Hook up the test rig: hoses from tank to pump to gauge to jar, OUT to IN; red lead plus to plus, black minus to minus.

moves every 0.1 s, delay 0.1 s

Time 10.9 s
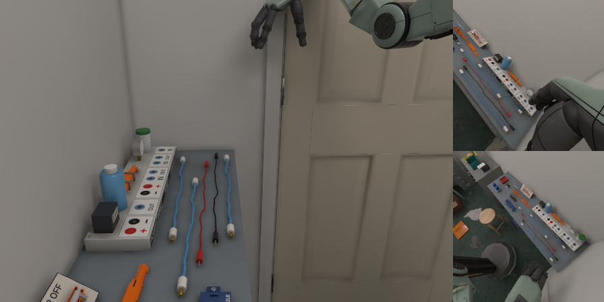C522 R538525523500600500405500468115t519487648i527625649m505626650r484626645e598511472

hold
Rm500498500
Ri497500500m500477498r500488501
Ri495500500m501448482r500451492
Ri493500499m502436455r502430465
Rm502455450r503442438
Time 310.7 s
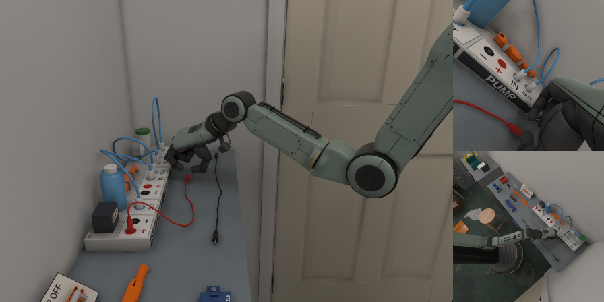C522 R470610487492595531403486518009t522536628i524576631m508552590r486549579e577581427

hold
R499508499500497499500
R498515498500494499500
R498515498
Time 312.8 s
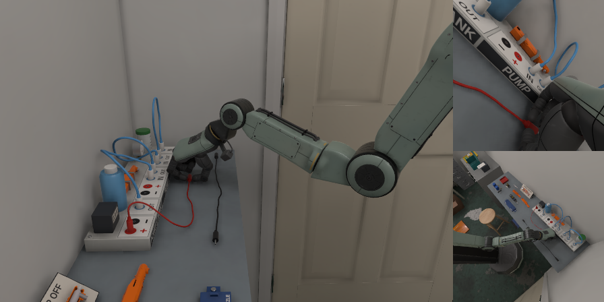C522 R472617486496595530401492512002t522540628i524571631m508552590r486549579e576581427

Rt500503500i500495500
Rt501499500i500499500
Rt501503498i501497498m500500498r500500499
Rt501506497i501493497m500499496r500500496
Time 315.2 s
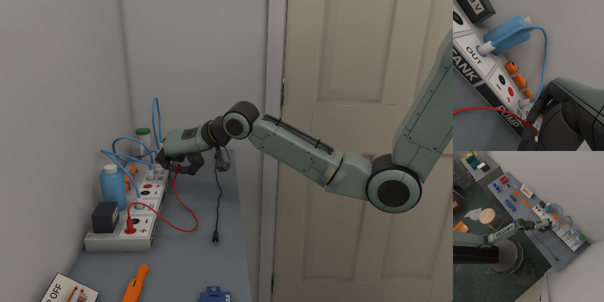C522 R462603469478582552405470507000t522542628i524568631m508554576r486552567e584585415

R486509481506499506500t500507497i501492496
R492510490503500503500t500506498i501493497
R497510497501500501500t500503499i501496498
R499507500
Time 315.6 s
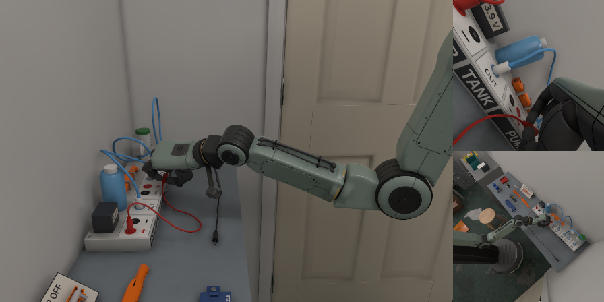C522 R457606463472576559407463504000t522542628i525568631m508554576r486552567e585586413

hold
hold
hold
R500501500500500501500t500502500i500497498r500499501
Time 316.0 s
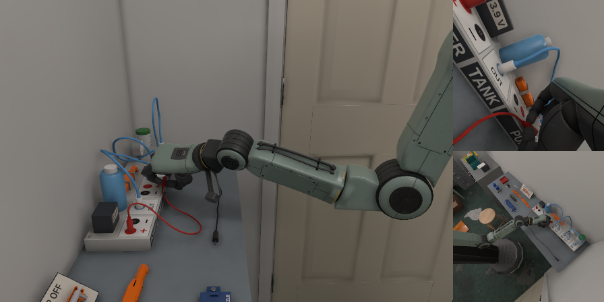C522 R457607463472576558407463503000t522542628i525568631m508554576r486552567e585586413

R500502500500500502500t500501500m500499502r500499502
R500503500500500502500i500498498m500499504r500498503
R500503500500500502500m500499504r500499504
R500503500500500502500m500499503r500499503
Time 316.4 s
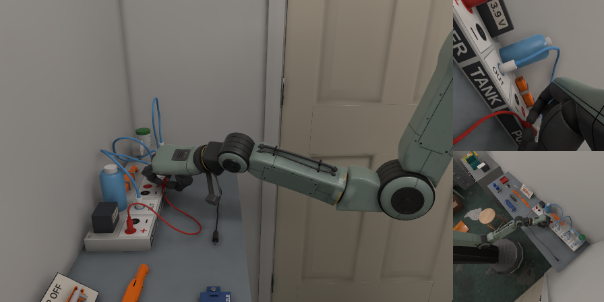C522 R457608463469575558408460503000t522542629i524569630m508553579r486550570e586586413

R500504500500500502500m500500502
R500505500
R500505500500500501500m500500501r500500501
R501505500500500502500t501501500m500500501
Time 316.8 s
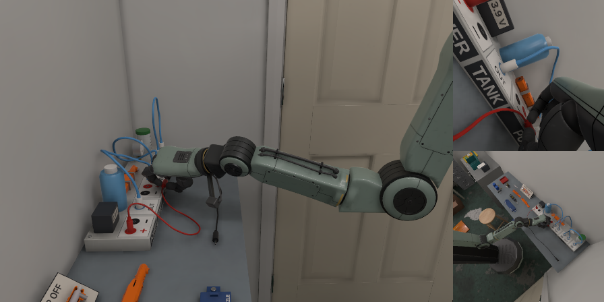C522 R457609463467574558409458503000t521542628i524569630m508553581r486550572e587586413

R501505500m500500502r500499502
Ri500497499
R501504500500500500500
Rm500500501r500500501
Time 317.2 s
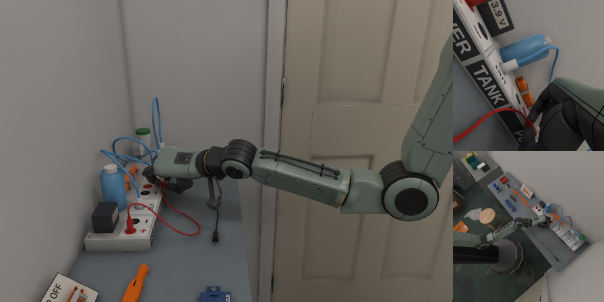C522 R457609463466574558410456503000t521542628i524570630m508553583r487549574e588586413

hold
Rt501502499i501496499m500500501r500500501
Rt502508496i502490495
Rt502515492i503484491m500500498r500501498
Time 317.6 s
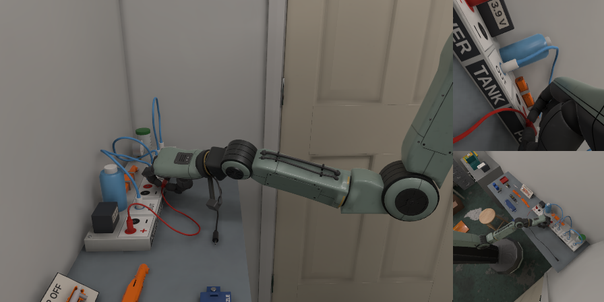C522 R457609463466574558410456503000t522543628i525570630m508553584r486549575e588586413

Rt503518491i504480489m500500496r500500497
Rr500501497
R501501499m500500496r500501497
R501497500m500500497r500501497
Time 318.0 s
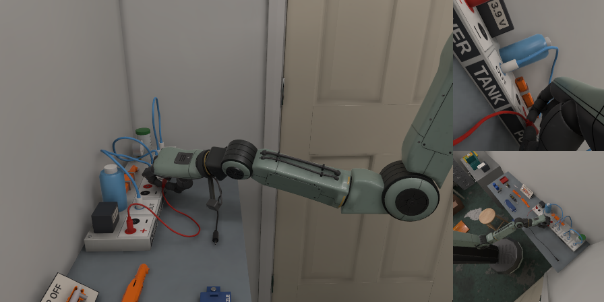C522 R457609463466574558410456503000t521544627i524569630m508553579r486550571e588586413

R500492501t504516492i503483489m500501497r500501497
R500488500t504512495i503487492m500501497r500501497
R500491500t503507497i501490495m500501497r500501497
Ri499491495
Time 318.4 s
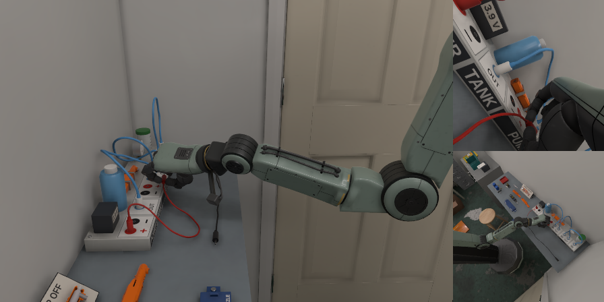C522 R457606463466574558410456503000t521543628i526568631m508554575r486552567e588586413

Rt503507497
Rm500500501r500500501
hold
hold
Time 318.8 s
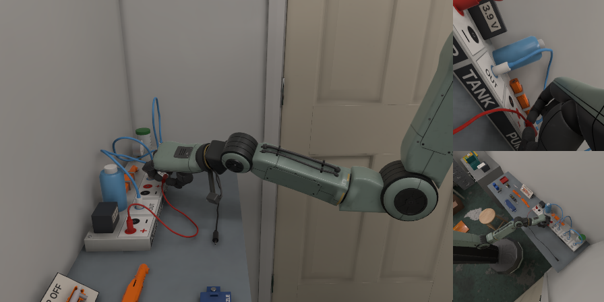C522 R457605463466574558410456503000t522542628i524568630m508554575r486552567e588586413

R499499500498502502500
R499497500495505505500
R499496501493507508500
R499496501492509509500
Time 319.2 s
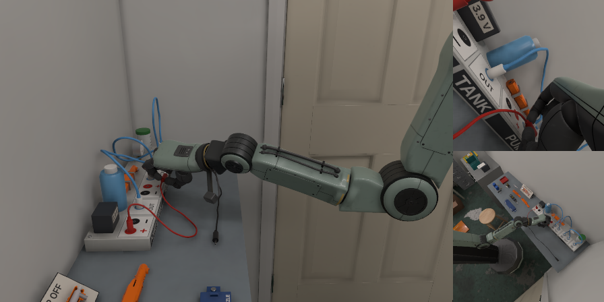C522 R456604463464575556414450512000t522542628i524568630m508554576r486552567e588586413

R499496501491510509500
R498495502491509509500t502509496
R498495502491509510500t502511495i502489493
R499496501491510510500i502489494
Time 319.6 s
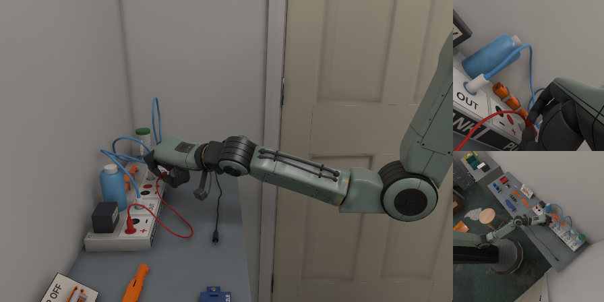C522 R455602464461577550425442531000t522542628i524568630m508554576r486552567e587586412

R499496500491510509500t502509496i502491495
R498495501491509509500t502511495i502489493
R498496501491509510500t503513494i503487492
R498496501490510510500i502488493
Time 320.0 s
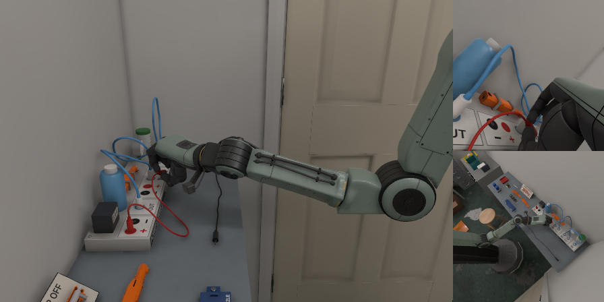C522 R455601464456578545440437550000t522542628i525568630m508554576r486552567e585586412

R498496501490510510500t502509496i502491495m500500499r500500499
R498497501491510509500t502511495i502489493
R498498501491509509500t502513494i503487492
R498498500491509510500t502511495i502489493
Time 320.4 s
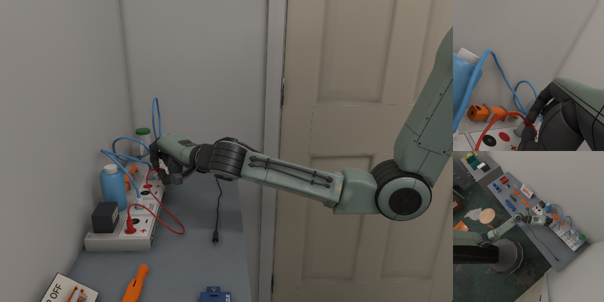C522 R454599464451577540458438567000t522543628i526568630m508554575r486552567e582585411

R498498500491509509500t501508497i500492496
R497498500491509509500t502509497i500491495m500500501
R497499500491510509500t502508497
R497500500491509509500t502509496r500500501
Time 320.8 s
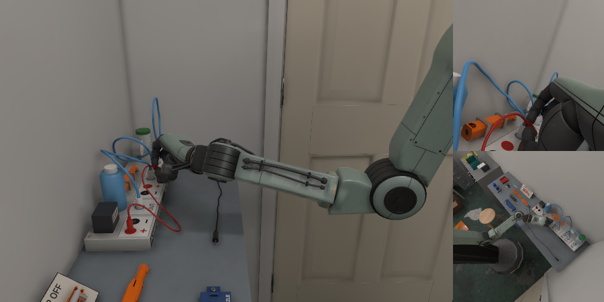C522 R452599464445575537478444580000t522542628i525568630m508554575r486552566e579584411

R497499500492509509500
R497500500492509508500t502511495i501489494
R497500500491509508500t502508496i501491495
R496500500491509509500t502508497
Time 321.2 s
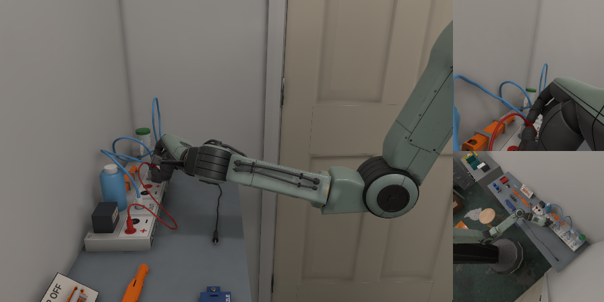C522 R451598464440572535497454589000t522542628i524568630m508554576r486552567e575583410

R496501499490509510500
R496502499490510510500t502509496
R496501499490511510500
R496502499490511510500
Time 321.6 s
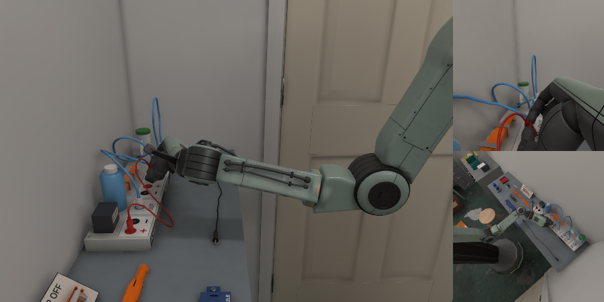C522 R449599463434567534517469593000t523542628i525568630m508554576r486552567e570581410

R496501499490510510500
R496502499490509509500
R496502500491508508500
R497503500492508508500
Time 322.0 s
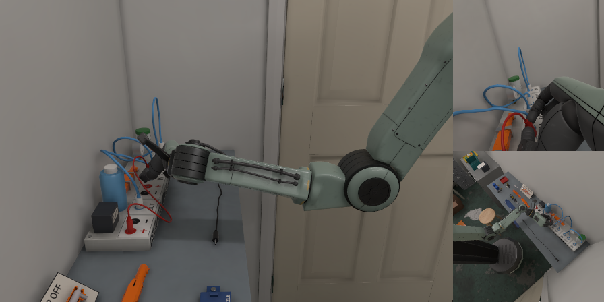C522 R447599463429562535534486593000t523542628i525568630m508554576r486552567e565579410

R498504499492508508500
R497504499492508508500
R497503499493507507500
R498503499495505505500
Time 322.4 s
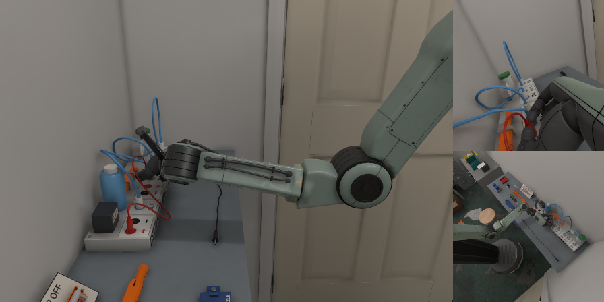C522 R445601463426557537546502589000t523542628i525568630m508554576r486552567e561577410

R499501500497503503500
hold
hold
hold
R501501501506500501500
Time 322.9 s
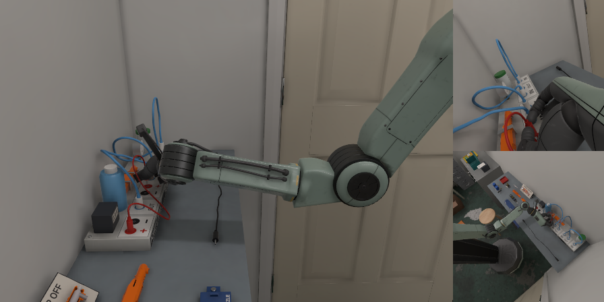C522 R445601463426556537548505588000t523542628i525568630m508554576r486552567e560576410

R501503501511500502500
Rt501509496
R500502499502500501500t502511495i502489494
R500503500t501508496i501492495
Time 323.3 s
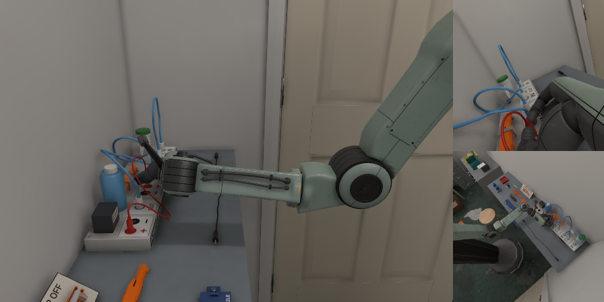C522 R445602463425551542548498588000t523542628i525568630m508554576r486552567e561577409

R500503500
R500502500t501508497
R500503500
R500503500
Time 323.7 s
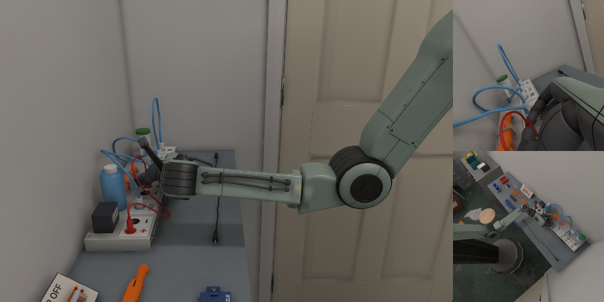C522 R445603463425550542548498588000t522542628i524568630m508554576r486552567e561577409

R500502500
R500502500
hold
Rt501511496i502490495
Rt502513494i503488493
